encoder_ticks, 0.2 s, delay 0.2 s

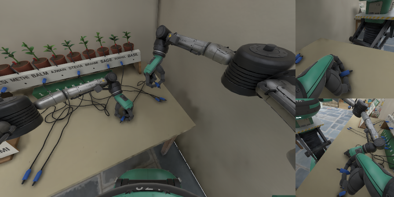R joints 95 10 -93 46 -55 103 116, 494 -46 151, -37 -33 -87, -40 90 -16, 2, tips 18 34 106, 18 57 108, 7 45 62, -10 43 56, -22 42 51. L joints 70 35 -82 73 -65 92 113, 398 132 -1, -47 17 -86, 36 93 -1, 14, tips 17 -27 106, 17 -68 107, 7 -44 74, -10 -40 66, -21 -39 60. Torso joints 243. Base. Head 0 43. Camera 137 0 490, 64 0 -77, 0 -100 0
3134,2159,991,2571,1422,3217,3373,2,18,34,106,18,57,108,7,45,62,-10,43,56,-22,42,51,2843,2451,1118,2881,1311,3092,3333,14,17,-27,106,17,-68,107,7,-44,74,-10,-40,66,-21,-39,60,243,0,0,2048,2049,2537

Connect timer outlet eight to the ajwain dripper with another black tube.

3134,2157,990,2567,1422,3218,3371,0,18,38,104,19,51,105,7,45,62,-10,43,56,-21,41,51,2840,2444,1116,2869,1308,3090,3326,14,17,-26,106,17,-68,107,7,-44,75,-10,-40,66,-21,-39,60,243,0,0,2048,2048,2536
